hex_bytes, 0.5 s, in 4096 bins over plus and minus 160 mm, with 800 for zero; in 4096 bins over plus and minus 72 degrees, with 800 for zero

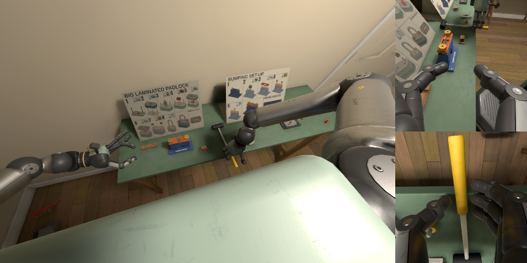R 199 722 289, -2 100 4, -95 -1 -31, 28, tips 0 -24 145, 23 23 146, 0 22 147, -23 23 147. L -290 546 223, 89 34 31, 31 3 -95, 36, tips 0 28 145, 23 -103 129, 0 -26 146, -23 -98 133. Base. Head -16 58. Camera 1599, 0 85 52, 100 0 0

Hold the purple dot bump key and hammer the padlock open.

80C8088778048027FFC9A8007FA7FE8007E88028007FD7F780080A7FC800800800800800800B74800800800800800800800800800800800800800800800800800
